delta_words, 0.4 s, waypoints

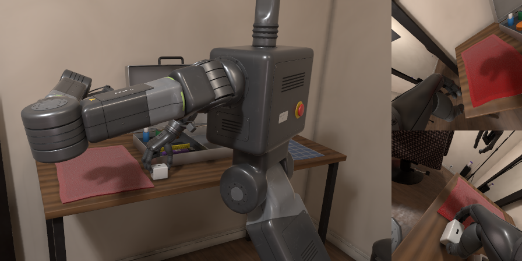R -114 516 1172, 0 100 0, -91 0 -41, 50, tips 15 11 124, 24 77 125, 6 77 125, -10 40 61, -21 40 55. L -354 368 970, 0 100 0, 65 0 -76, 18, tips 15 -30 124, 23 -63 125, 6 -64 125, -10 -40 66, -21 -39 60. Base. Camera 560, 1 30 95, 100 -4 0

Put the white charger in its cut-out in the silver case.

R right 5 up 62 away 27 tipnear 1 close 14t500514499i499493499m500492498r500501497l500501497 L right 0 open 1t500500500i500500500m500500500r500500500l500500500 B500500500
